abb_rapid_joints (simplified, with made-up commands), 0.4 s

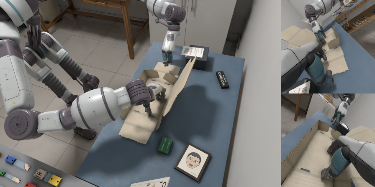R joints 74 44 -52 96 84 -67 -46, 722 -144 23, 8 0 -100, 14 99 1, 75, tips 21 10 153, 30 105 155, 6 105 154. L joints 74 48 -52 101 88 -64 -43, 695 143 47, 6 -7 -100, -17 98 -8, 28, tips 24 -25 134, 24 -92 136, 9 -54 93. Torso joints 433. Base. Camera 973 -712 881, -31 55 -78, 91 40 -8
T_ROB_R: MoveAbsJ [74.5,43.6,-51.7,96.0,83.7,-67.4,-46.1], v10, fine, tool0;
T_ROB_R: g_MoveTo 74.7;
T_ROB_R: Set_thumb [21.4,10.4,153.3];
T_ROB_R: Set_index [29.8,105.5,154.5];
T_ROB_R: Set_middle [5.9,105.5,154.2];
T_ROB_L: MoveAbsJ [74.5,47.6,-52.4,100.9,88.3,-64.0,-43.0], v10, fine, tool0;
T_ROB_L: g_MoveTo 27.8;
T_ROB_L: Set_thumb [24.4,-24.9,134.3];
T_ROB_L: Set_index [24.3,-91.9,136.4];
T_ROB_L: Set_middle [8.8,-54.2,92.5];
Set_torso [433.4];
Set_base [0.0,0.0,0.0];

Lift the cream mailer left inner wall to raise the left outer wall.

T_ROB_R: MoveAbsJ [73.0,43.3,-52.0,94.9,82.9,-65.4,-47.0], v40, fine, tool0;
T_ROB_R: g_MoveTo 59.9;
T_ROB_R: Set_thumb [28.4,17.3,154.1];
T_ROB_R: Set_index [28.8,101.5,154.6];
T_ROB_R: Set_middle [6.0,104.9,154.2];
T_ROB_L: MoveAbsJ [73.4,46.6,-51.1,96.5,95.6,-66.8,-54.4], v50, fine, tool0;
T_ROB_L: g_MoveTo 18.6;
T_ROB_L: Set_thumb [23.6,-26.4,133.2];
T_ROB_L: Set_index [24.5,-90.4,135.4];
T_ROB_L: Set_middle [8.6,-54.1,93.4];
Set_torso [432.3];
Set_base [-0.1,0.0,0.0];
